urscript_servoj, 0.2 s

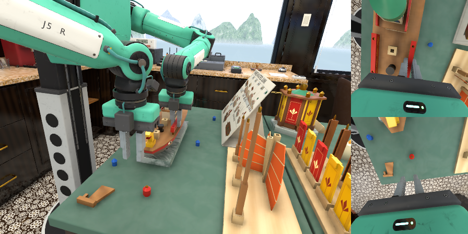R joints 99 77 -125 128 75 -68 -39, 403 -377 948, 0 0 -100, 100 3 0, 23. L joints 75 1 -101 95 -105 93 9, 432 -87 914, -1 21 -98, 100 4 0, 11. Torso joints 733. Base. Camera 586 -742 1200, -22 91 -36, 97 25 4
servoj([1.7276, 1.3466, -2.1735, 2.2285, 1.3057, -1.1925, -0.6792]) # right
rq_move(202) # right
servoj([1.3012, 0.0139, -1.7545, 1.6568, -1.8261, 1.6184, 0.1554]) # left
rq_move(230) # left
set_torso([0.733])
set_base([0.000, 0.000, 0.0000])

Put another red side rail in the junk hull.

servoj([1.2914, 0.0140, -1.7647, 1.6507, -1.8375, 1.6074, 0.1541]) # left
rq_move(254) # left
set_base([0.000, 0.000, 0.0003])
